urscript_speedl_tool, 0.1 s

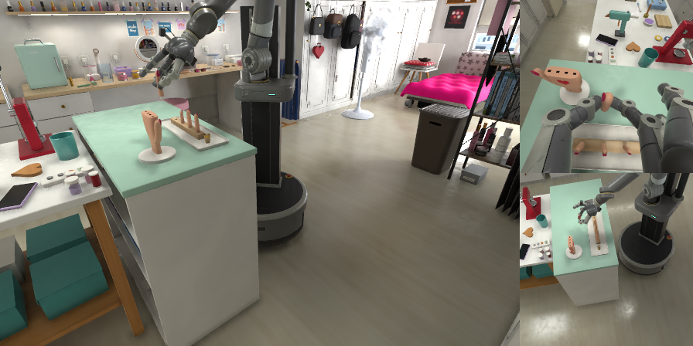R -358 201 1052, -56 71 -42, -63 -4 78, 9, tips 0 -18 175, 30 95 176, 0 15 177, -30 103 173. Camera 1238, -1 48 88, 100 2 0

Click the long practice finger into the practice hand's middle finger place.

speedl(in_tool([0.039, -0.040, 0.010, 0.35, 0.01, -0.40]), a=5)
rq_move(255)
set_thumb([0.000, 0.000, 0.000])
set_index([0.000, 0.000, 0.000])
set_middle([0.000, 0.000, 0.000])
set_ring([0.000, 0.000, 0.000])
